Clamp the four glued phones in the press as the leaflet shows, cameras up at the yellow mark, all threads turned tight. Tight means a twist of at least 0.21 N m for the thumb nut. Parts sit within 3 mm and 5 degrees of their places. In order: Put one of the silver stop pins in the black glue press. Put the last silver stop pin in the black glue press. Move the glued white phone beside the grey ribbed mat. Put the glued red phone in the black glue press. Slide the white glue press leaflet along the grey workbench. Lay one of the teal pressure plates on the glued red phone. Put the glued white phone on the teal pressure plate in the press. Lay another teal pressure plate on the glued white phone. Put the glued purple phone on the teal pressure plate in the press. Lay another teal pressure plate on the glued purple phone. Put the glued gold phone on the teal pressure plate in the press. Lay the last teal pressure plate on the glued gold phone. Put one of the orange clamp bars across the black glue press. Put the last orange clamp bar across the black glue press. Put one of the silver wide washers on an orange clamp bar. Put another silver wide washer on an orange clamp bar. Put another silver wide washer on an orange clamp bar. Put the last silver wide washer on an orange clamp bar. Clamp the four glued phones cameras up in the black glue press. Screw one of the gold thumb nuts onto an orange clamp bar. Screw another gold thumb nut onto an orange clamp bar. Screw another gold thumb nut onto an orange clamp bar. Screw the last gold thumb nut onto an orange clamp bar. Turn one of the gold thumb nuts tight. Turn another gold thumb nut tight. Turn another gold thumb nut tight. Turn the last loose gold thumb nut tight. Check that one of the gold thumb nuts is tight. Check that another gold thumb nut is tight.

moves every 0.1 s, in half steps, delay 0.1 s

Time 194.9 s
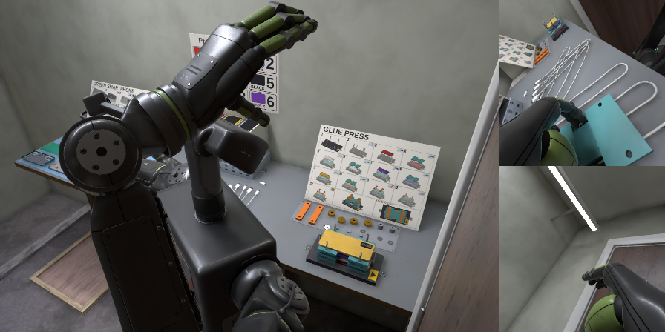C534 R506536354572539557533408522096t515488623i521606624m504606625r487607622l472604602e488601284 L413725553501600500412501548063t515494624i523416626m507415625r490459566l478461559e396659498

Lt500494500i500504500m500505500
Lt500499500i500504500m500505500
Li500505500m500501500
Li500505500m500499500
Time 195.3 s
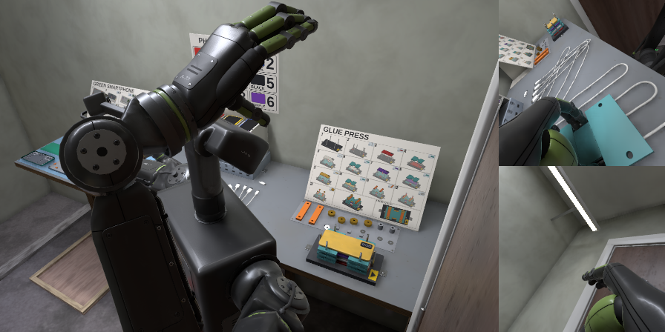C534 R506536354572539557533408522096t515488623i521606624m504606625r487607622l472604602e488601284 L413725553501600499412501548057t515492624i524419626m507420625r490459566l478461559e396659498

Li500505500
Li500505499
hold
Lt500497500i500501500
Lt500493500i500501500m500502500
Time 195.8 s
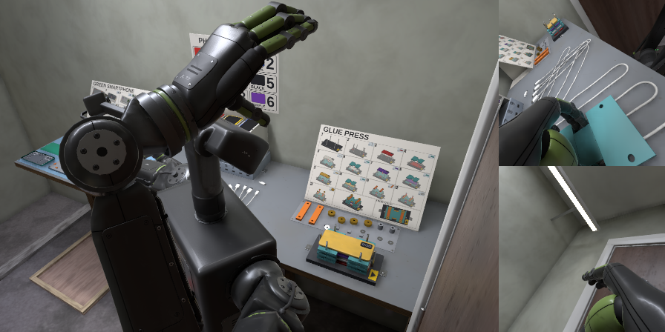C534 R506536354572539557533408522096t515488623i521606624m504606625r487607622l472604602e488601284 L413725553501600500412501548056t515492624i524423625m507419625r490459566l478461559e396659498

Lt500488500i500503500m500505499r500500497l501500498
Lt500486499i499505499m499506499
Lt501487500l501499497
Lt501486499i499507499m500504499r500500497
Lm500504500l501500498
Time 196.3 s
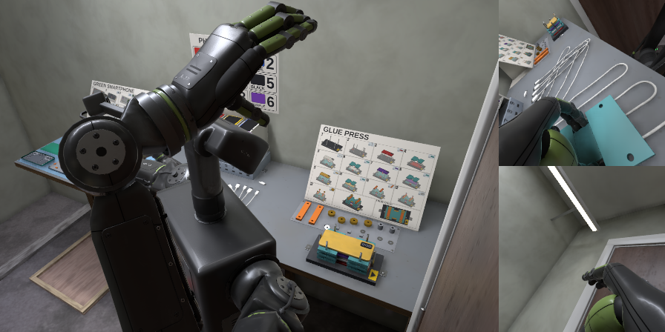C534 R506536354572539557533408522096t515488623i521606624m504606625r487607622l472604602e488601284 L413725553501600500412501548052t515490624i523423625m506422624r490459562l479460556e396659498

Lr500500497l500500498
Lr500500497l500500498
Ll500500498
L505488496r500499497l500499498
L506464495
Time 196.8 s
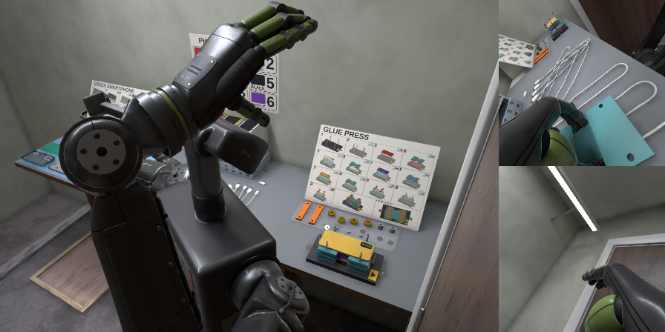C534 R506536354572539557533408522096t515488623i521606624m504606625r487607622l472604602e488601284 L413724552501600500412501548052t515489624i523423625m506422625r491459559l479460553e395659497

L527446483500506500500
L559444461500516500500i500508499r499499499l500499498
L586452441500526500500
L604466431500530500500
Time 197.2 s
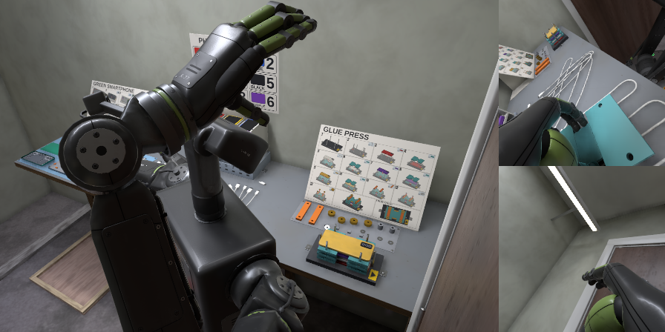C534 R506536354572539557533408522096t515488623i521606624m504606625r487607622l472604602e488601284 L424714545501600500418501557051t515489624i524423625m506422625r490458557l478458551e390657492

L612476428499532498500r500499499e495508491
L613480426497532500500
L613480426497534500500
L613480426499534498500
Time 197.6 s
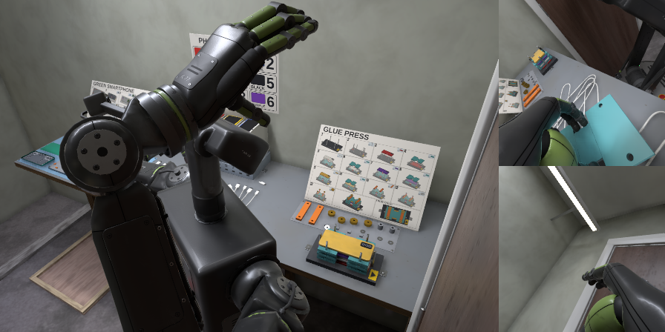C534 R506536354572539557533408522096t515488623i521606624m504606625r487607622l472604602e488601284 L447710530500600499434500575051t515489624i524423625m506422625r490457556l478458551e391656493

L615480425499532498500
L615478425500532500500e540488548
L615478425500532500500
L615478425499532498500
